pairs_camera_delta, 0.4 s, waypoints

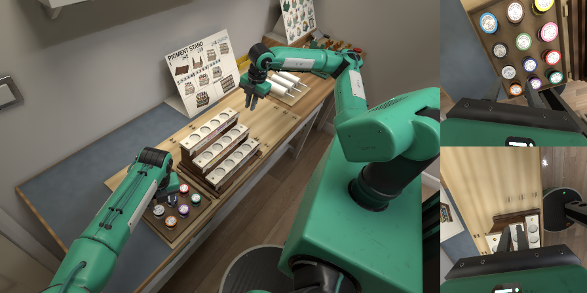R 119 -161 1011, -9 67 73, 76 52 -38, 14. L -183 181 810, -7 67 74, 93 -21 29, 52. Camera 832, 8 -67 -74

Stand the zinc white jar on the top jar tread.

R: position x=+43 y=-68 z=+39 rotation rx=+0.3 ry=+0.2 rz=+0.0 | L: position x=-17 y=+15 z=+18 rotation rx=-0.4 ry=+2.4 rz=+3.1
